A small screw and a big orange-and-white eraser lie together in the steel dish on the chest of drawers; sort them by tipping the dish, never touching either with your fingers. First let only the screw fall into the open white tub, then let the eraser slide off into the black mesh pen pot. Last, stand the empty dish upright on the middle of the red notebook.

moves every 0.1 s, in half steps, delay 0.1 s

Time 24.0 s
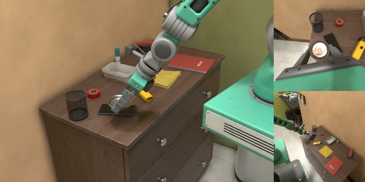C531 R476653480446582517528499596077e568522452

R501580482494496490500
R502554494497498495500
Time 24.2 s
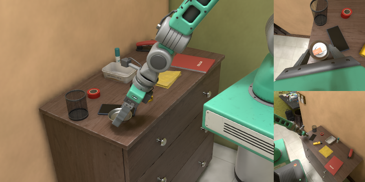C531 R477663476451586514526499596077e561525453

R500526500
R500512500
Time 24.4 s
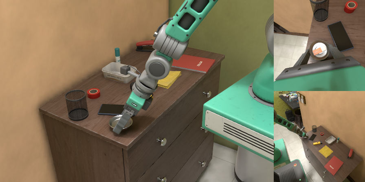C531 R477668476452587513526500597077e557529454

R499506502500500500500
hold
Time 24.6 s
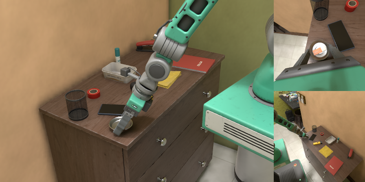C531 R477669476452587513526500597077e556530455

hold
hold
R500500500500500500513
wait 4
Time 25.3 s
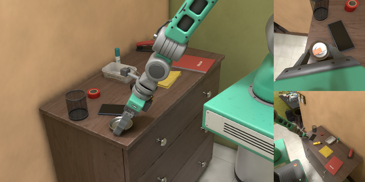C531 R477669476452587513526500597077e556530455

hold
hold
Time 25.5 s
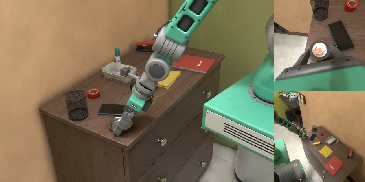C531 R477669476452587513526500597084e556530455

hold
hold
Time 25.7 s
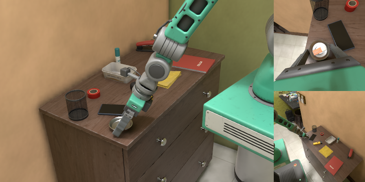C531 R477669476452587513526500597090e556530455

hold
R500500500499500496500
R502500501497500489500
R502502499495500480500
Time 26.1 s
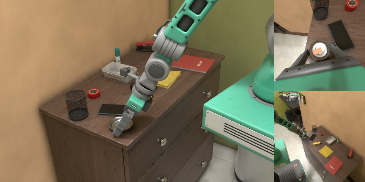C531 R477669476453587513526500597090e556530455

R500500500491500466500
R502498501488500455500
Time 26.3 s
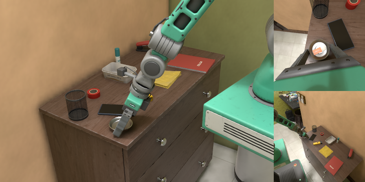C531 R477669476459591511526500597090e554530455

R502498501487500451500
R502498499486502446500
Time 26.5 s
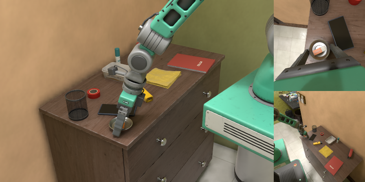C531 R477669476475596507526500597090e551531456

R504498499486502446500
R504500499486500446500
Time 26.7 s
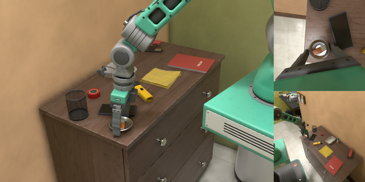C531 R477669476494600502526500596090e544534458

R506500500484500446500
R507502498486500446500
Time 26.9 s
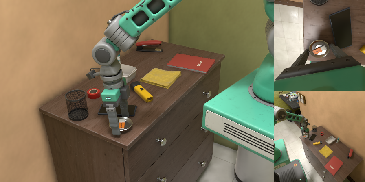C531 R478669476509600498527500596090e536540460

R507500498486500446500
R507500498487500449500
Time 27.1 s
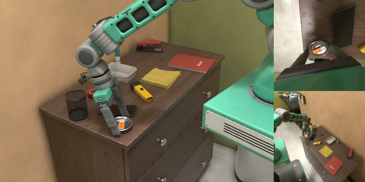C531 R478669476534594491527500596090e528550462

R506500500488500455500
R504500499491500466500e466600509
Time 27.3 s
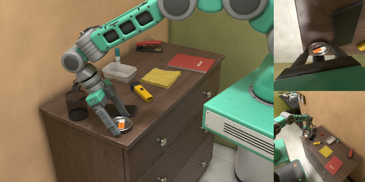C531 R478668476547587487527500596090e521563464

R504502499493500479500
R504502499497500489500
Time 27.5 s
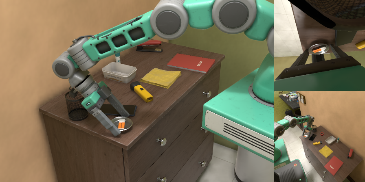C531 R479668476562577483526500596090e517575465

R502500499
R500500500499500498500
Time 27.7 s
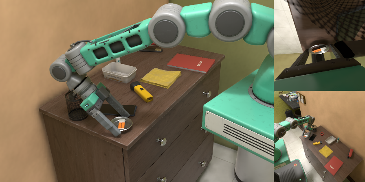C531 R479668475565574482526500596090e516579465

hold
R500500500
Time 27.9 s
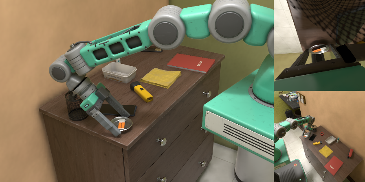C531 R479668475566573482526500596090e516581466

hold
hold
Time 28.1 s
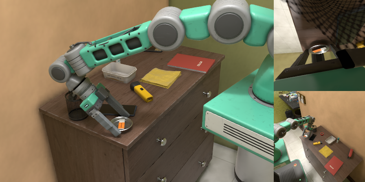C531 R479668475566573482526500596090e516581466

R500500500500500500460
R500500500500500500460
R500500500500500500460
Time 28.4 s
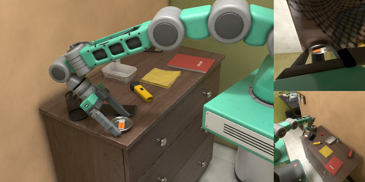C531 R479668475566573482526500596090e516581465

R500500500500500500460
R500500500500500500460
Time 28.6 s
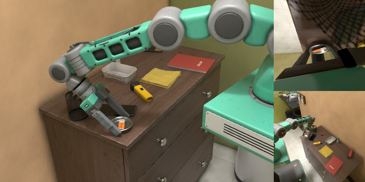C531 R479668475566573482526500596078e516581465

R500500500500500500490
R500500500500500500490
